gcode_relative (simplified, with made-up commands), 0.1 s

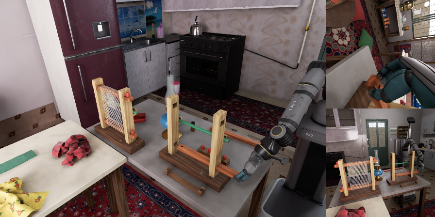R 641 -176 894, 0 -50 -87, 100 0 0, 21, tips 13 22 104, 18 55 105, 3 55 105. Base. Camera 1281 45 1532, -64 -61 -47, -68 73 -4

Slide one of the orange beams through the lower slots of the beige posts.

G91 G1 X-0.3 Y-0.7 Z0.0 A0.0 B0.0 C0.0 S6.1
